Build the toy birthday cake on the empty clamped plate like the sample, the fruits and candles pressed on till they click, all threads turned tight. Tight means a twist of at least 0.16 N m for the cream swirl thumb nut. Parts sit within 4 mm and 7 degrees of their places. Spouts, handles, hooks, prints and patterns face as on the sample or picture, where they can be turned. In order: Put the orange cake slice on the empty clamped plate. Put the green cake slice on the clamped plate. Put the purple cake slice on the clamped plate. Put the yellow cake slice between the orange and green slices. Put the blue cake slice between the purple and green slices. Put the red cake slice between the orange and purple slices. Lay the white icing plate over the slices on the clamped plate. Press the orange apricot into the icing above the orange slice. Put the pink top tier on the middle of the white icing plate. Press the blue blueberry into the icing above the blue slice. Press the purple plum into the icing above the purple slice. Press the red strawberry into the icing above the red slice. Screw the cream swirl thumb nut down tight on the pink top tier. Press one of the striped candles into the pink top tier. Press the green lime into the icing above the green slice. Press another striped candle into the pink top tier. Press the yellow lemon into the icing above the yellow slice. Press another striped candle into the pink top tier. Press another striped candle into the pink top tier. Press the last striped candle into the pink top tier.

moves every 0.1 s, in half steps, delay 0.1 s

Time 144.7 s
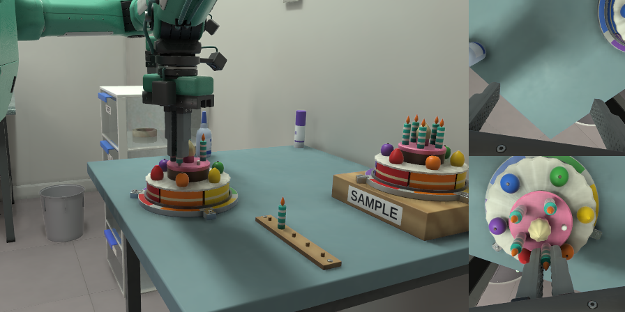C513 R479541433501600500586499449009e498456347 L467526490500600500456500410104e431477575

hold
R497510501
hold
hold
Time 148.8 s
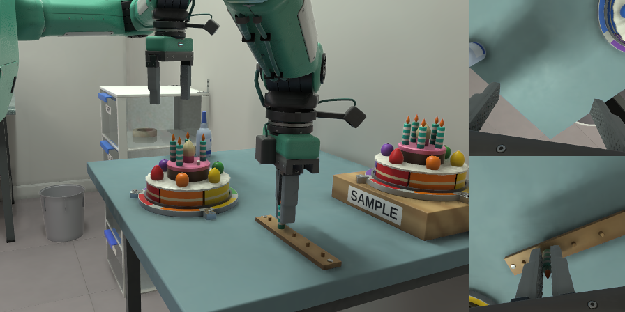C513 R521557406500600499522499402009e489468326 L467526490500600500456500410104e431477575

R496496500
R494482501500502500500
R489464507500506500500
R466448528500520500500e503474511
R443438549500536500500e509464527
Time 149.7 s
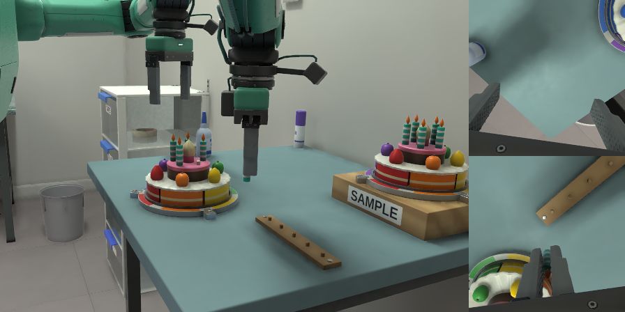C513 R506542419501600499487500401009e491458332 L467526490500600500456500410104e431477575

R422462565500552500500
R438480551502540501500
R465500530502524501500
R485512512
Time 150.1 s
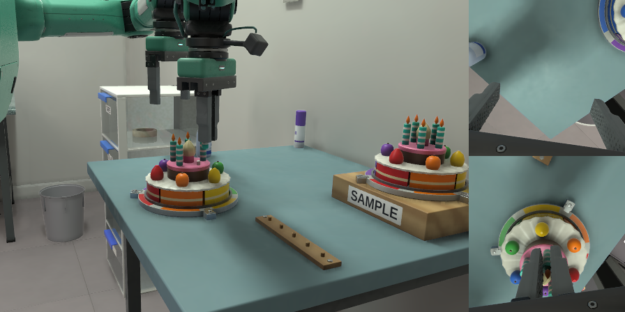C513 R490534433501600499452499412009e495450345 L467526490500600500456500410104e431477575

R497512501
R498504499
hold
hold
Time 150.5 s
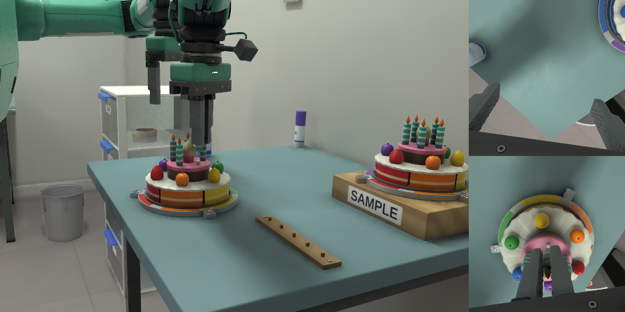C513 R488536435501600499449500414009e496451347 L467526490500600500456500410104e431477575

R498506499
R498514499
R498518499
R498516499500502500500e505504508
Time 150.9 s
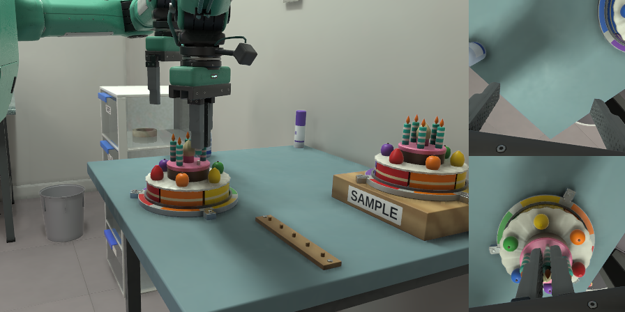C513 R488538435501600499449500414009e496452348 L467526490500600500456500410104e431477575

R500514500500504500500
R500508500500508500500
R497506501500514500500
R496504500500518500500
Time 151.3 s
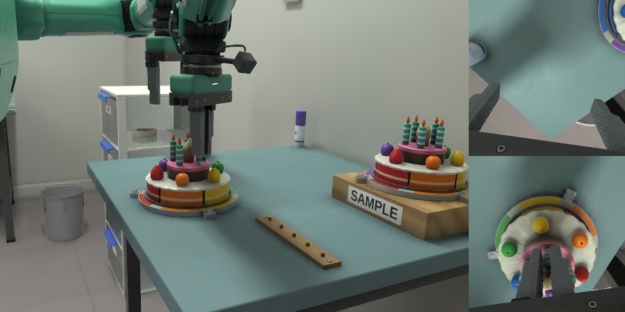C513 R488540435500600499445499416009e497453348 L467526490500600500456500410104e431477575

R495508497500518500500
R498510496500518500500
R497516498500516500500
R497516501500512500500
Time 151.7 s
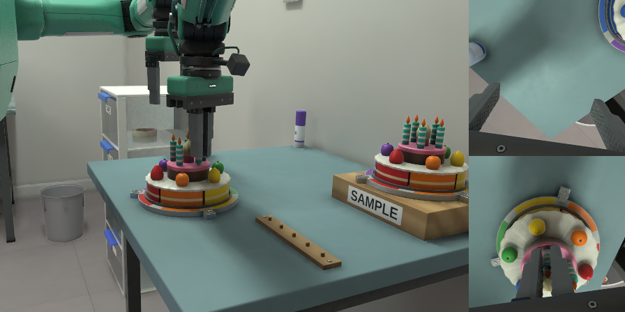C513 R488541434501600499435500424009e497453348 L467526490500600500456500410104e431477575

R497512501
hold
hold
R497504501
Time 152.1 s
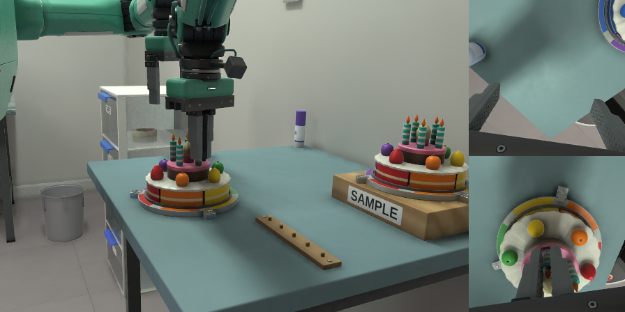C513 R488542434501600499432500427009e497453349 L467526490500600500456500410104e431477575

R497500501500500500511
R497498501
hold
hold
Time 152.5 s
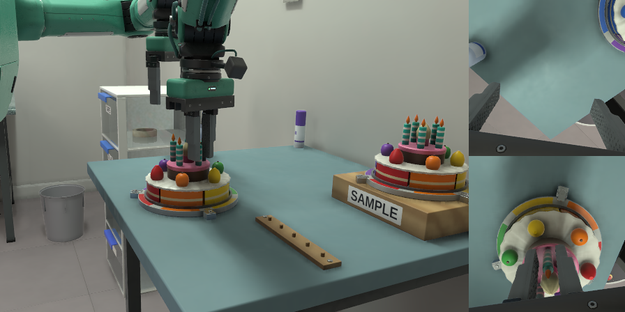C513 R488542434501600499432500427020e497453349 L468526490500600500456500410104e431477575

R498496499
R500484500
R500466496
R504442482e479474470
R510428461e467472447
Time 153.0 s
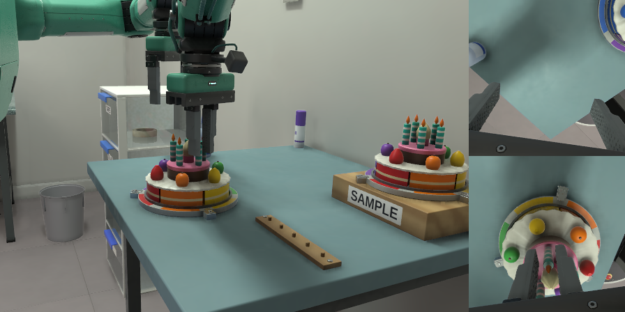C513 R488539434501600499432500427020e496452347 L468526490500600500456500410104e431477575

R522436431e456490416
R531458404500500500540e447514396
R537476388500500500540e439532389
R539484385498500499540e436542394
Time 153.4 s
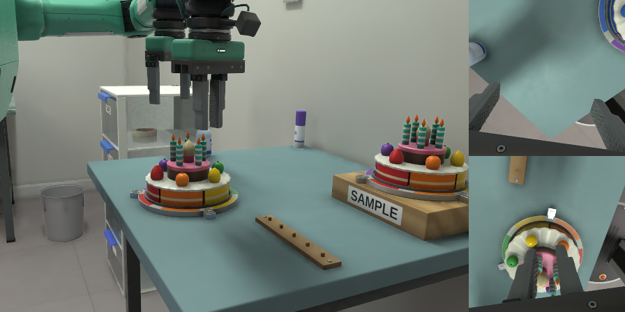C513 R493527421501600500432500427031e487450330 L467526490500600500456500410104e431477575

R539490385498500499540e433544404
R536494390497502501534e434544417
R528496409
R523498429498500499500
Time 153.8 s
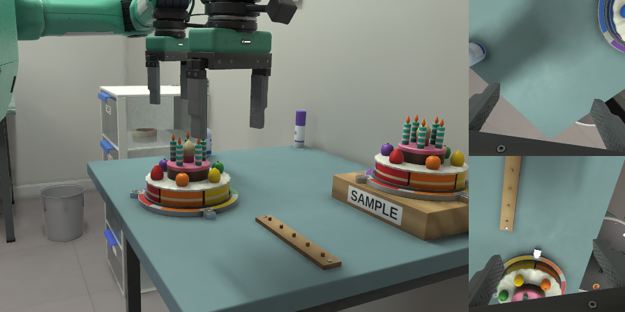C513 R501524397500600500432500427105e472459309 L467526490500600500456500410104e431477576

R516500456
R508502476
R503502492
hold
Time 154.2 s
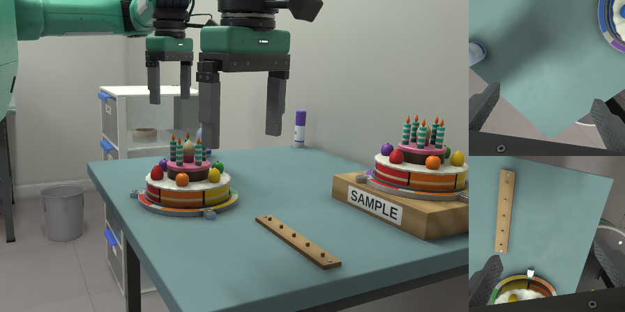C513 R504524386500600499432500427105e465465302 L467526490500600500456500410104e431477576

hold
hold
hold
hold
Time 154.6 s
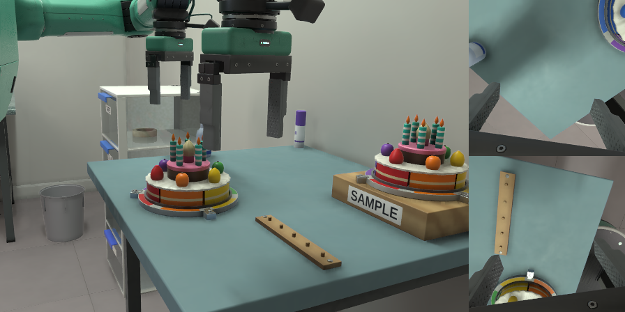C513 R505525386500600499432500427105e465465302 L468526490500600500456500410104e431477575

hold
hold
hold
hold
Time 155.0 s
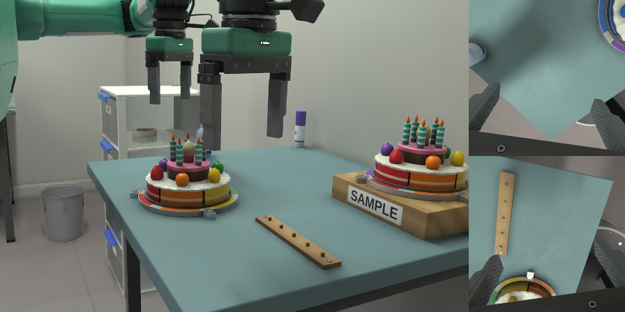C513 R505525386500600499432500427105e465465302 L468526490500600500456500410104e431477575

R497498501
done
